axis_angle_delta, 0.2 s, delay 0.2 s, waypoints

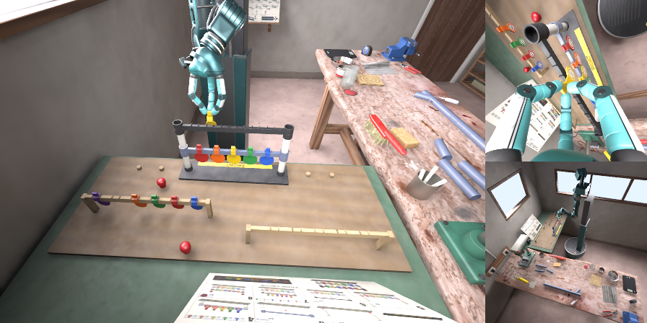R 364 103 268, 29 5 -96, -63 76 -15, 11, tips 0 -16 152, 9 5 150, -13 8 152. Base. Camera 890 327 612, -69 -16 -71, -23 97 1

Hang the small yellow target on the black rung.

position: 1.4 0.3 -1.0; rotation: 0.14 0.98 0.12 3.4; gripper: 0.0; thumb: 0.0 0.4 -0.2; index: 0.0 0.0 0.0; middle: 0.4 -0.3 -0.2
